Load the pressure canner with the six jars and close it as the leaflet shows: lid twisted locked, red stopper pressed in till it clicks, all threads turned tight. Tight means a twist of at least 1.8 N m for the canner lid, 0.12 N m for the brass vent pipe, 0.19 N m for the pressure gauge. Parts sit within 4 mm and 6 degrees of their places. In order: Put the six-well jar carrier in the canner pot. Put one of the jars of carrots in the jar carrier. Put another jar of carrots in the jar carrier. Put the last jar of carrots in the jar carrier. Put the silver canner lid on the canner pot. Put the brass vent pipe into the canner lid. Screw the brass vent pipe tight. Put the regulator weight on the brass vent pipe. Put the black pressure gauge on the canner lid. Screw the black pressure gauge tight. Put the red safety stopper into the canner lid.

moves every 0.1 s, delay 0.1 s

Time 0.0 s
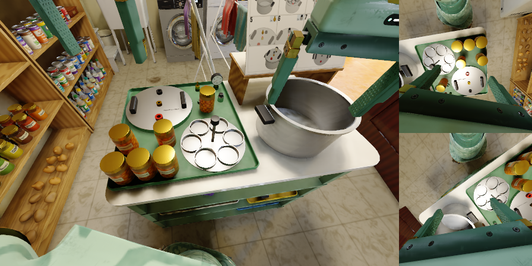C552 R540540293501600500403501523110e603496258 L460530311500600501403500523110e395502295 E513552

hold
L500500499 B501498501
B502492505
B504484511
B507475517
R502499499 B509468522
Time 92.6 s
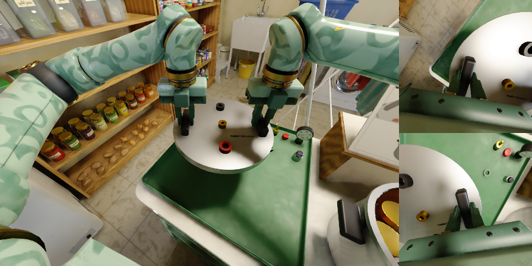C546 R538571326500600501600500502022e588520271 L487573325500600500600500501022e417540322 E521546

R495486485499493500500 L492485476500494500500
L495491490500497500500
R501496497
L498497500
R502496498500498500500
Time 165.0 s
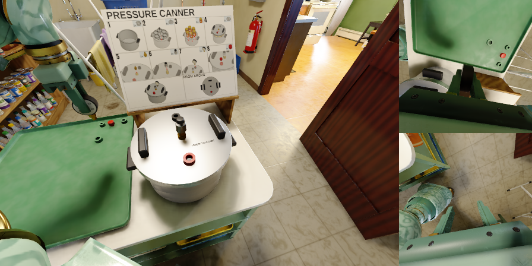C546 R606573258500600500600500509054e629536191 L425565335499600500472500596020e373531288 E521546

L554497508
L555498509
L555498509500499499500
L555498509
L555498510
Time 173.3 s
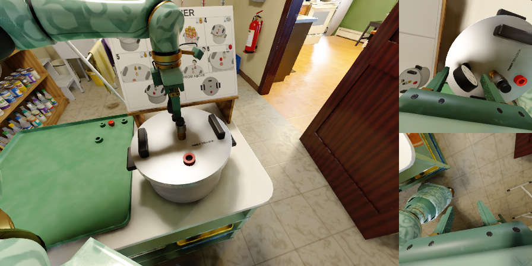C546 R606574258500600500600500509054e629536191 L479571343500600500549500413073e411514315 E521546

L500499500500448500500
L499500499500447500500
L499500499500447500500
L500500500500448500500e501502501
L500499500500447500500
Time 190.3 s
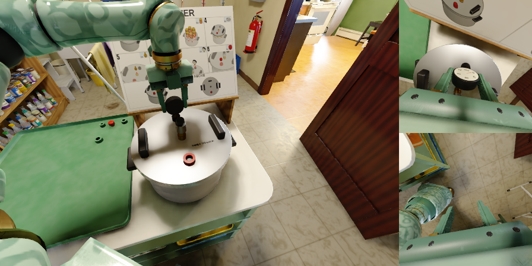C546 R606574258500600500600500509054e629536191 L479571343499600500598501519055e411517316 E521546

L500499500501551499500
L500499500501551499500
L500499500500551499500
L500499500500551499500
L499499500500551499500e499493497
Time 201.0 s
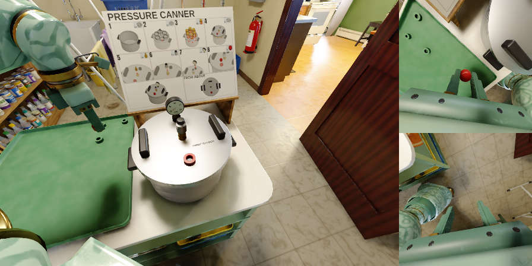C546 R606574259500600500600500509054e629536191 L433572322499600501570501428024e372533287 E521546

L550498482e525472528
L551499483e530475531
L550499484500500499500e533477531
L551499483
L551499482
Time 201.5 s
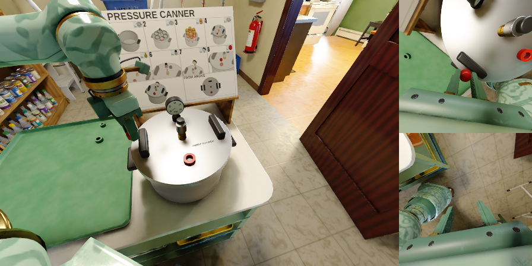C546 R606574259500600500600500509054e629536191 L460571314499600502570502428024e389519303 E521546

L551500482499500499500
L551499483
L549499484
L544500485
L534500488
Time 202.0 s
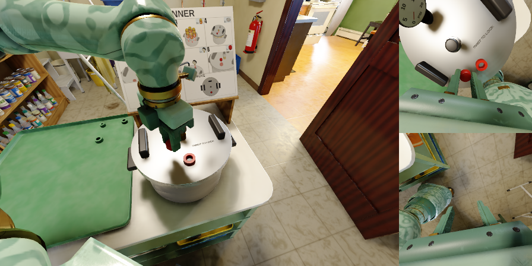C546 R606574259500600500600500509054e629536191 L485571305499600501570501428024e414513316 E521546

L522500492
hold
hold
hold
hold
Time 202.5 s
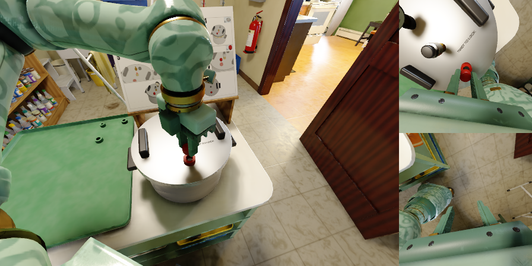C546 R606574259500600500600500509054e629536191 L491571303500600501570500428024e420512318 E521546

L501505499
L502511499
L501511499
L500508499e502500500
L500506499e502500500
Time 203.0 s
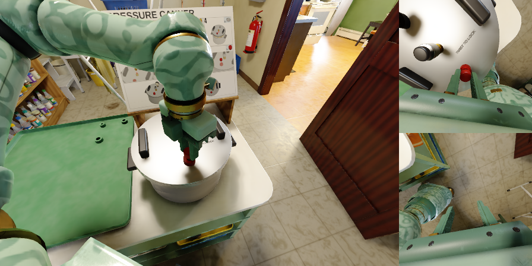C546 R606574258500600500600500509054e629536191 L492575303500600500570500428024e421514318 E521546

L500504499
hold
hold
hold
L500503500
L500505500
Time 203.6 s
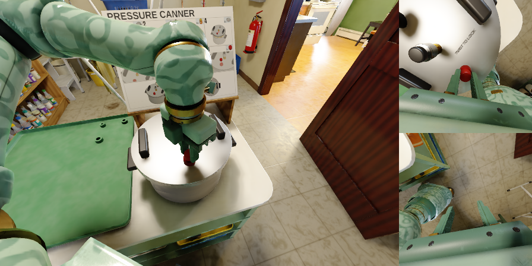C546 R606574259500600500600500509054e629536191 L492577303500600500570500428024e421515319 E521546

L500506500
L500506500
L500509500
L500511500
hold
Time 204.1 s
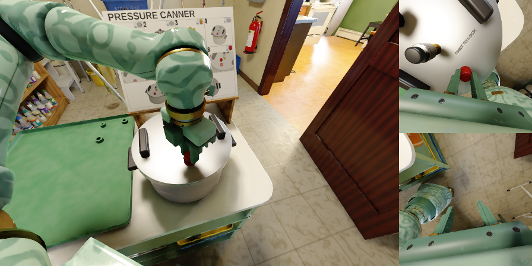C546 R606574259500600500600500509054e630536191 L492578303500600501570500428024e421515319 E521546

L500510500
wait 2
L500507500
L500504500
L500500500
L500498500
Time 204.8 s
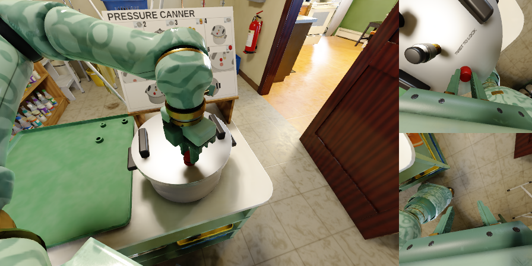C546 R606574259500600500600500509054e629536191 L492578303500600501570500428024e421515319 E521546

L500497500
hold
hold
L500499499
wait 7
L500499499500500500519
hold
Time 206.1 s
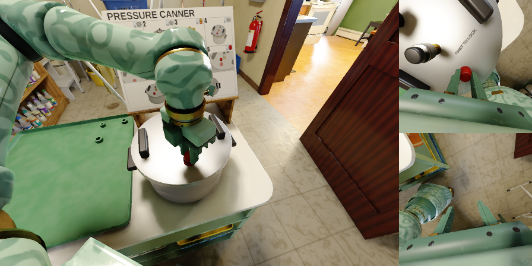C546 R606574259500600500600500509054e629536191 L492578303500600501570500428024e421515319 E521546

hold
hold
L499497500
L499483500
L498468500
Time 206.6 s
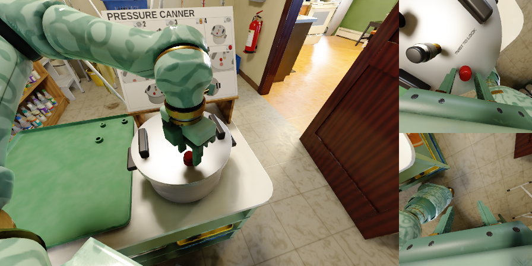C546 R606574258500600500600500509054e629536191 L491575303500600501570500428043e421514318 E521546

L492460500500499500500
L483462501500497500500
L466476504500494500500
L452491505499492500500
L445498505499491501500
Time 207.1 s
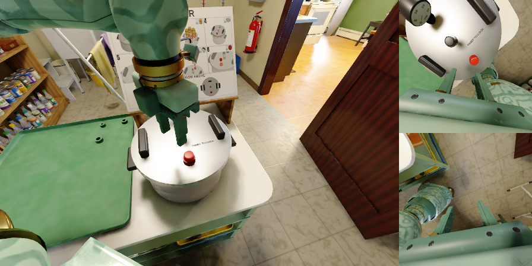C546 R606574259500600500600500509054e629536191 L478560304501600500575500434043e405510311 E521546

L444500505500491501500
L445501505500491501500
L445500506500491501500
L445500506500491501500
L445501506500491501500
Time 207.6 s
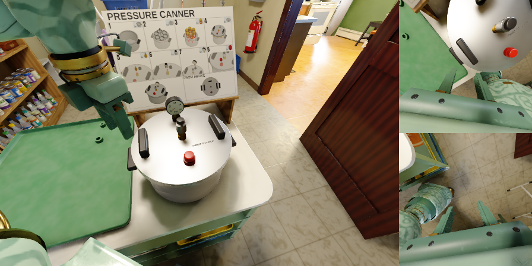C546 R606574259500600500600500509054e629536191 L449560308501600500585499447043e379522294 E521546

L445501505500491501500
L449501505500492501500
L459501504500494502500
L471501503499495502500
L485500501
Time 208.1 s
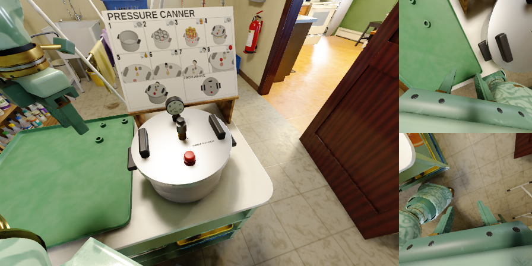C546 R606574259500600500600500509054e629536191 L425560310501600500591499458043e368538279 E521546

hold
L499500500
hold
hold
hold
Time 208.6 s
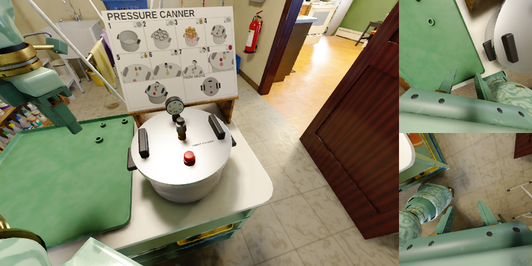C546 R606574259500600500600500509054e629536191 L424560311500600500591500459043e368539279 E521546

hold
hold
hold
hold
hold
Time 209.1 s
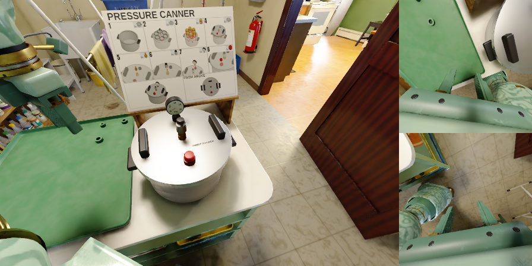C546 R606574259500600500600500509054e629536191 L424560311500600500591500459043e368539279 E521546

done
